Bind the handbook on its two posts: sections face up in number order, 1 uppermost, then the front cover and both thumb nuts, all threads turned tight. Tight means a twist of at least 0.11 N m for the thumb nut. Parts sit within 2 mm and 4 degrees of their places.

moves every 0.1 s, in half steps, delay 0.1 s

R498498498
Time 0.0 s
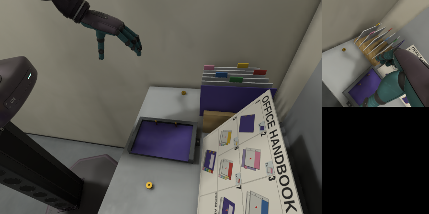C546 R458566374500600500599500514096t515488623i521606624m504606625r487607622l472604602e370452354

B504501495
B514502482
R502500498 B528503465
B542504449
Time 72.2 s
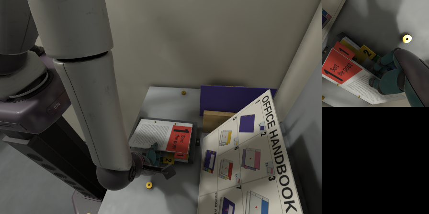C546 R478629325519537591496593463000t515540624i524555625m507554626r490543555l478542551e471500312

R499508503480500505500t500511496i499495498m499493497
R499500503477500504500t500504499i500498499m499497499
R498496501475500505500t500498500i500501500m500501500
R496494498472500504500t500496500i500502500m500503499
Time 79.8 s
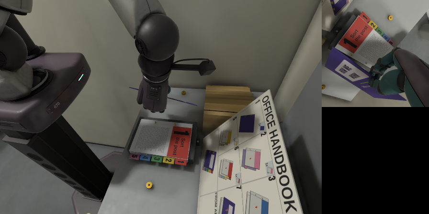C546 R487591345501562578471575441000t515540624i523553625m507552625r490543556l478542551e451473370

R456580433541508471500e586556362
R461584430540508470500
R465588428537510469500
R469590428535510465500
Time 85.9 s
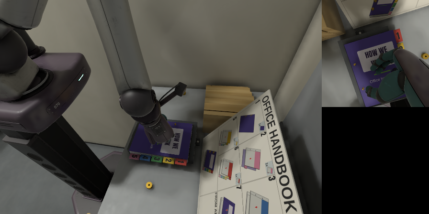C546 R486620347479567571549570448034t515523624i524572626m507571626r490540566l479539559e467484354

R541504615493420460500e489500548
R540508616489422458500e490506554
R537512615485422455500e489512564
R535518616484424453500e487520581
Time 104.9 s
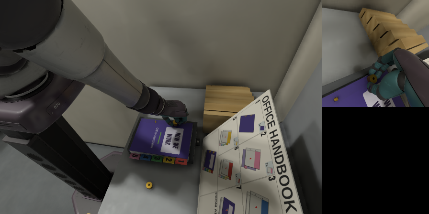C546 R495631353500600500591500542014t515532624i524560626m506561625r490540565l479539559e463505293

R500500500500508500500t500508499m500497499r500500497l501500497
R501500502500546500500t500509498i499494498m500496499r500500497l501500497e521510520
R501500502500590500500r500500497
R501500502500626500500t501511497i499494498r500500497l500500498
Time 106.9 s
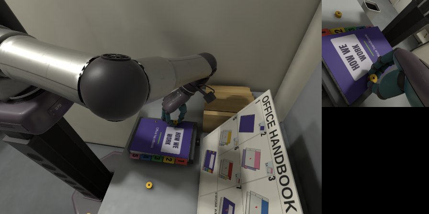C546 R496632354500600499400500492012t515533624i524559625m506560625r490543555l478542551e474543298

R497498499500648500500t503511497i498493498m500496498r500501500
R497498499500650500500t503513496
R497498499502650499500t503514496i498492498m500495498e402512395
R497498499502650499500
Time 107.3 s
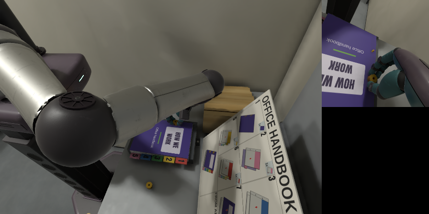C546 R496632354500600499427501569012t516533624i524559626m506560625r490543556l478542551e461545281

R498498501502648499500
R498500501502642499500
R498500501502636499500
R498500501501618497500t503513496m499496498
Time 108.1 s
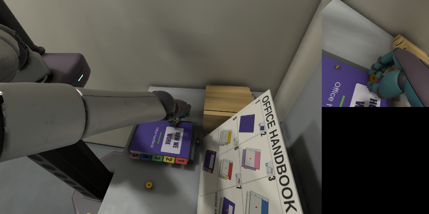C546 R495632354499600500544501590012t515533624i524559626m506559624r490543556l478542551e449523272

R498498504502570499500
R502498499498578497500t506515496i499495498m500495499
R502498496495582496500t506514495m500496498
R502498496494568497500t503507498i500498499m500498499
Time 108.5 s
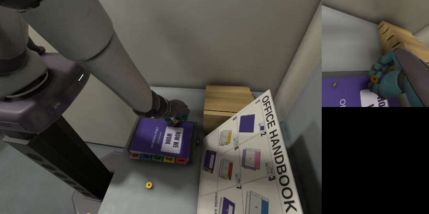C546 R495632355499600502579499561012t514532624i523558625m506560625r490543556l478542551e468497307

R501498497495544499500t499500500i500499500m500501500
Rt498498500i500501500m500503500
Rt499496500i499504500m500505500
Rt500494500i500509500m500506500r500498502l500499502
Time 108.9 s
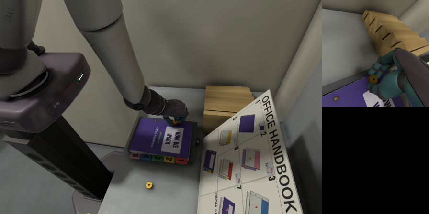C546 R496632354500600500589500545017t513529624i523560625m506563625r490543556l478542551e471495317

Rt501495500i500510500r500499504l500499503
Rt502498500i500505500r500498507l501498506
R497498499t502501500i500501500m501501501l501499504
R497496499500494500500r500500504l500500503
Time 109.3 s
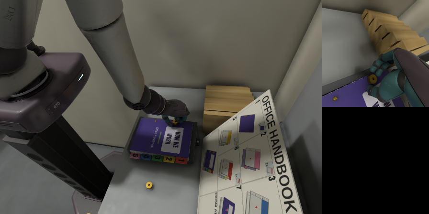C546 R496632354500600500589500545027t514525624i523568625m506567625r490541562l478540556e471495317

R497490499500486500500r500500502l500500502
R497488499500468500500r500500502
R498490501502444499500
R497496502503426501500r500500502l501500501
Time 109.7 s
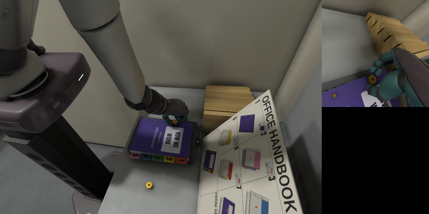C546 R495630354500600500584500554026t515526624i523568625m507567626r490541564l478540558e469494315

R495500499501418502500
R498500492499420498500r500499501e390648272
R505498488498426497500l500499501e378688286
R509494488500430496500e387692334
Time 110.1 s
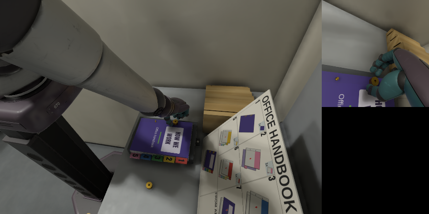C546 R494631355498600500553501585026t515526624i523568625m507567626r490540566l479540559e460504290

R508492491501424497500
R502494496502404499500e466646457
R500496500503380501500
R499498503503362501500
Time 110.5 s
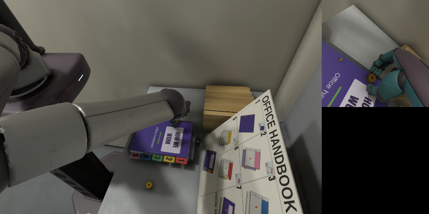C546 R496630354500600499510501600026t515526624i523568625m507567626r490540566l478539560e446532269

R498498504502354503500
R498498504501352502500
R498498504499352503500
R498498504499352503500
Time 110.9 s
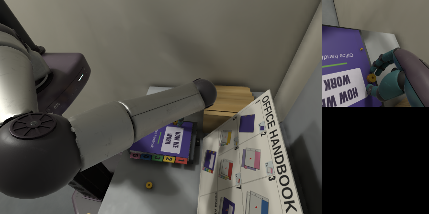C546 R496630354501600500428500570026t515526624i523568625m507567626r490540566l478539560e460544280

R498498504498352501500
R498498504498352501500
R497498502497350499500
R498498501497350499500
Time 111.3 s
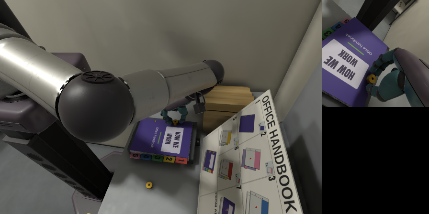C546 R496630354500600501400500495026t515526624i523568625m507567626r490540566l478539560e473542297

R498498501497350499500e544464583
R498498501497352499500
R498496501497352499500
R498496501497352499500e516452544
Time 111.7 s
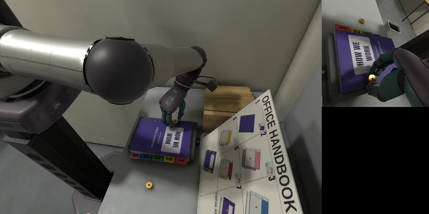C546 R496630354500600501436501423026t515526624i523568625m507567626r490540566l478539560e479535308

R498498501497352499500
R498498501499352498500
R497498499499352498500
R497498499499352498500e486434492
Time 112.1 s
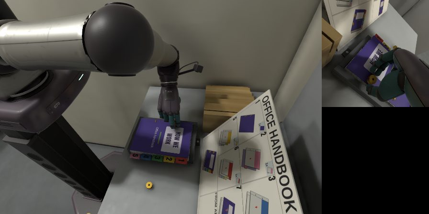C546 R496630354500600500513500401026t515526624i523568625m507567626r490540566l478539560e480526312

R496498500499352498500
R495498499500352500500e467432459
R495496499500352500500
R493496500500352500500e449432440
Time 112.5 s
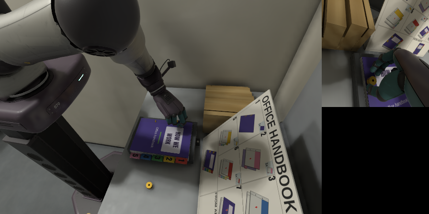C546 R496630354500600500576500435026t515526624i523568625m507567626r490540566l478539560e477518309

R493498500500352500500
R493498500500352500500e433444425
R494498497500364500500
R492498493500402500500
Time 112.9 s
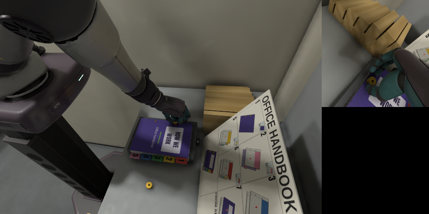C546 R496630355500600500599500511026t515526624i523568625m507567626r490540566l478539560e469507300

R493500492
hold
hold
hold
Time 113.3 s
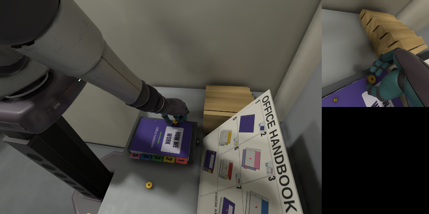C546 R495630354500600500591500542026t515526624i523568625m507567626r490540566l478539560e463504294

hold
R497504499
R497510499t500505500i500495500m500494500
hold
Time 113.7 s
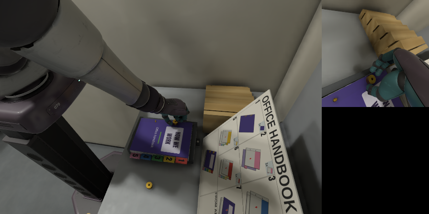C546 R495631354500600500591500542024t515527624i523567626m507566626r490540566l478539560e463505293

R497506499t500505500i500494500m500494500
Rt500505500i500494500m500494500
Rt500499500i500494500m500494500
Rt500502499i500498499m500498499
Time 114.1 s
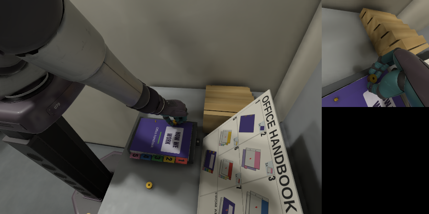C546 R495632354500600500591500542014t515531625i524560626m507559627r490540566l478539560e463506293

Rt501508498i499497499m499497498r500500499l500501499
Rt501514496i499496498m499495497r500500497l501500497
R497498499500508500500t501515495i499493497m499493496l501501497
R501498502502546499500r500500497
R501498502502590499500t502514496i499492498m500492497r500500497l501501498e542524545
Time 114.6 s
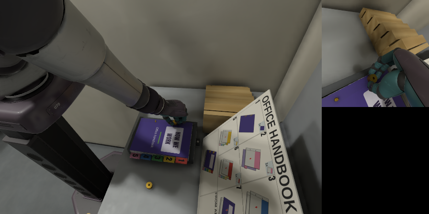C546 R495632354500600500593500537012t515533624i524559625m506559625r490540563l479540557e464506293

R501498502500626500500r500500497l500500498e558540559
R497498499498642501500i498494498r500500497l500500498
R495500499498648501500e560568567
R495500499497650502500m500494497r500501497l500501498
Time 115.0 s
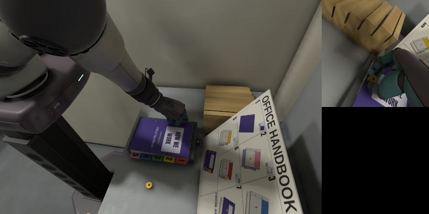C546 R496632354500600502597500475012t514532624i523558625m506558625r490540560l479540554e470511300

R496498500497650502500e544578555
R496498500497650502500
R496498500498650501500r500501498l500501498e524578530
R496498500498650501500
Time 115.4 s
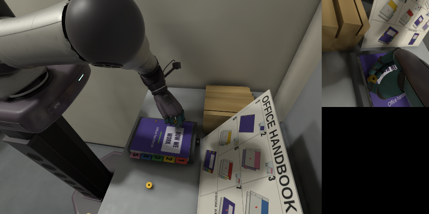C546 R496632354501600501538500407012t515532624i523559625m507558625r490541557l478541552e479526310

R496498500498650501500
R497498499498650501500t502516495r500502499e502570492
R497498499500650500500
R497498499501650502500
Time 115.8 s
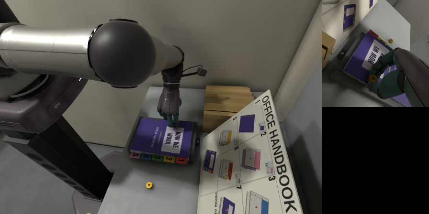C546 R496632354501600500466500406012t515532624i523559625m507559625r490542556l478542551e480534311

R497498499501650502500
R497498499501650502500
R499498498500650500500e460540428
R499500498500650500500
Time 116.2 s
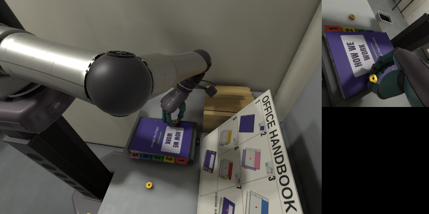C546 R496632354500600499404500472012t515532624i523559625m507559625r490543556l478542551e475543301

R499498498500648500500
R498498497502648499500e421526396
R498498497502650499500
R498498497502650499500
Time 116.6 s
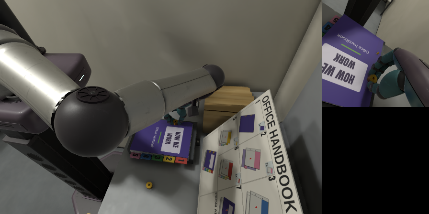C546 R496632354500600499409500542012t515533624i523559625m507559625r490543556l478542551e468547290

R498498497502650499500e389502396
R499498498502648499500
R499498498502642499500
R497500499501636497500
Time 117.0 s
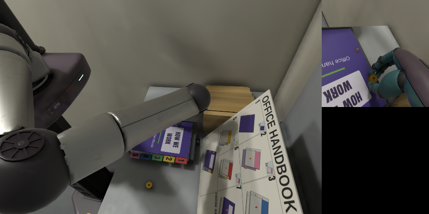C546 R496632354499600499470501595012t514533624i523560625m507560625r490543556l478542551e452548274

R497498499502614496500
R497498499502584496500
R497498499503558498500
R496500500502546499500
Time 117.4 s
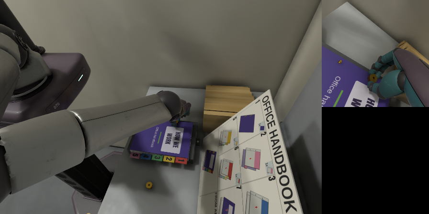C546 R496632354499600500533500594012t515533624i523560625m507559625r490543556l478542551e445532268

R494502501500540500500e573360582
R490504503500538500500
R494500501500538500500e614326688
R496498500500542500500
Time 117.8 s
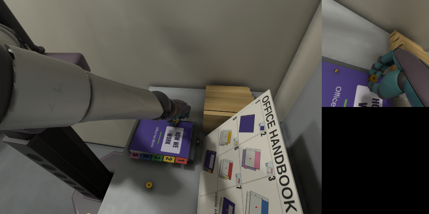C546 R495632354499600500553500585012t512533624i523559625m507560625r490543556l478542551e458508285

R500498500499556498500
R502498499499570498500t506514495r499500500
R501498497498580497500t506514496
R500498496496568498500t502507498i500498499m500496499
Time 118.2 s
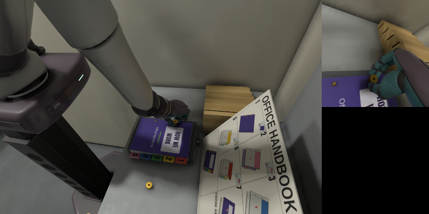C546 R495632355499600502575500566012t513532624i523559625m507559625r490543556l478542551e467497307

Rt498500500i500501500m500501500r501500500
R498498497497520499500t498498500i500502500m500503500
Rt499496500i500504500m500505500
Rt500495500i500506500m500507500r500499502l500499502
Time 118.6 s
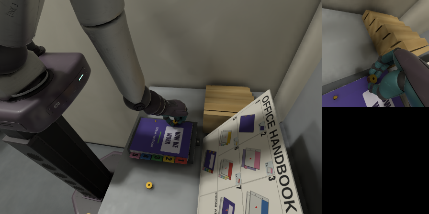C546 R495632354500600501589500546016t513530624i523561625m507562625r491543556l478542551e471494320

Rt501496500i500506500m500505500r499499504l500499503
Rt502498500r500497505l501497504
Ri500501500r500499506l501499505
R498496501500494500500
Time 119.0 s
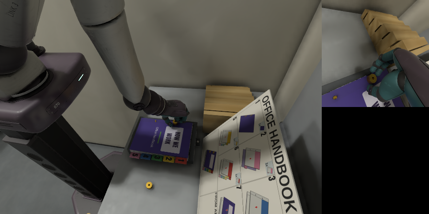C546 R495632354500600501589500545027t514526624i523568625m507567625r491540561l479539555e471494320

R498490501500486500500r499501503l500500503
R498488501500468500500r500500502e480498449
R497492499500448500500r500500502l500500502e468512401
R497496499500430500500e452536354
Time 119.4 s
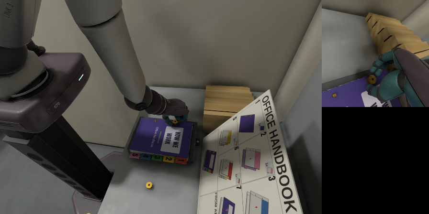C546 R495631355500600500582500558026t514526624i523567625m507567625r490541565l478539559e469494314

R495500499501422502500r500499501
R498500497500426500500
R504498491499432498500e379678276
R511494487500438496500
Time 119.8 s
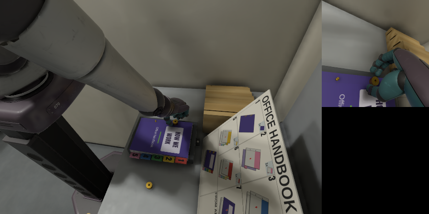C546 R494631356498600500555501584026t514526624i523567625m507567625r490540566l478539560e461503292

R510490490501440495500
R504492495503434498500
R499496498502412499500e484616481
R498498501501386502500
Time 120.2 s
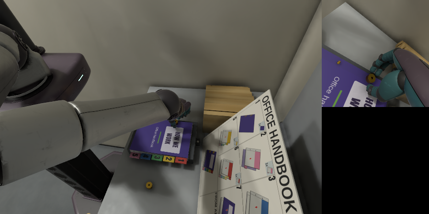C546 R496631354500600499516501599026t514526624i523567625m507567625r490540566l478539560e445535268

R497498502501366502500
R498498504501356502500
R498498504501352502500
R498498504501352502500
